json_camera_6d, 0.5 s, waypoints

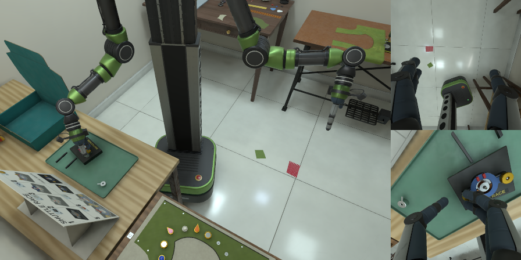R -518 101 1179, 2 68 73, -41 -66 63, 27, tips 0 -23 145, 12 21 147, -12 21 147. L 571 -60 1028, 16 71 69, -56 64 -53, 126, tips 0 75 145, 12 -74 147, -12 -74 147. Base. Camera 1022, -3 -65 -76
{"right": {"position": [-0.518, 0.101, 1.179], "rotation": [-0.910, 0.315, -0.268, -0.413, -0.661, 0.627], "gripper": 0.027, "thumb": [0.000, -0.023, 0.145], "index": [0.012, 0.021, 0.147], "middle": [-0.012, 0.021, 0.147]}, "left": {"position": [0.571, -0.060, 1.028], "rotation": [0.815, 0.294, -0.500, -0.556, 0.641, -0.529], "gripper": 0.126, "thumb": [0.000, 0.075, 0.145], "index": [0.012, -0.074, 0.147], "middle": [-0.012, -0.074, 0.147]}, "base": [0.000, 0.000, 0.000]}

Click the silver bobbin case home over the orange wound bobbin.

{"right": {"position": [-0.421, 0.217, 1.111], "rotation": [-0.985, 0.131, -0.114, -0.172, -0.675, 0.717], "gripper": 0.026, "thumb": [0.000, -0.023, 0.145], "index": [0.012, 0.021, 0.147], "middle": [-0.012, 0.021, 0.147]}, "left": {"position": [0.571, -0.060, 1.027], "rotation": [0.815, 0.293, -0.501, -0.556, 0.641, -0.530], "gripper": 0.126, "thumb": [0.000, 0.075, 0.145], "index": [0.012, -0.074, 0.147], "middle": [-0.012, -0.074, 0.147]}, "base": [0.000, 0.000, 0.000]}
